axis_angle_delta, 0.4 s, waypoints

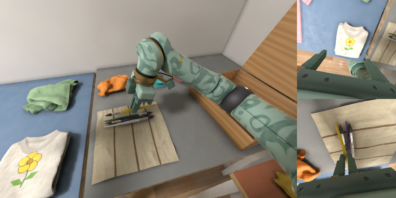R 513 -36 56, -1 33 -94, -100 -5 -1, 9. L 412 305 206, 0 0 -100, 0 -100 0, 110. Base. Head -14 46. Camera 233 -19 384, 68 -17 -71, -25 -97 0

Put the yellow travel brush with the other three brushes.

right position: 0.2 -0.1 -0.1; gripper: 0.7
left position: 0.2 -0.1 0.0; rotation: 0.71 0.71 -0.02 0.1
base: 0.0 0.0 0.0
head: 0.2 0.1
